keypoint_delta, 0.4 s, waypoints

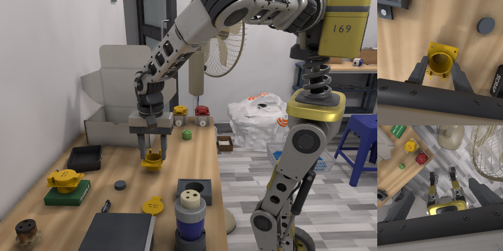R 134 15 1156, 0 100 0, 49 0 87, 110. L -101 393 712, 0 100 0, -100 0 9, 47. Base. Camera 449, 0 39 92, 100 0 0

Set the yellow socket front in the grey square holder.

R500500500 L523463477508501476491500527 B500500500
